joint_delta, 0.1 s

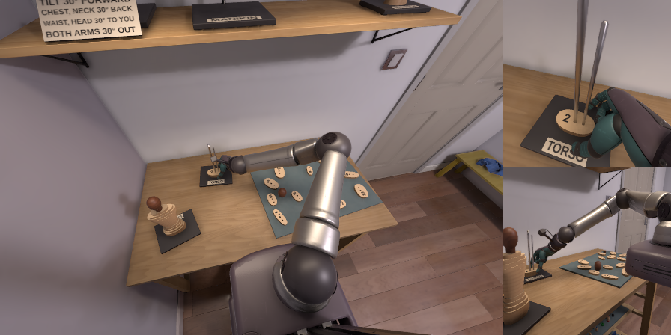R joints 33 81 61 100 41 -33 -60, 618 178 46, 6 47 -88, 99 -13 1, 46, tips 15 5 124, 15 88 126, 6 43 74, -10 40 65, -21 39 59. Torso joints 686. Base. Camera 17 138 805, 60 -13 -79, -21 -98 0

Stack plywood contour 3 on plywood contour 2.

R558482531570493413559499t500500500i500500500m500500499r500501500l500500501 T501 B500500500
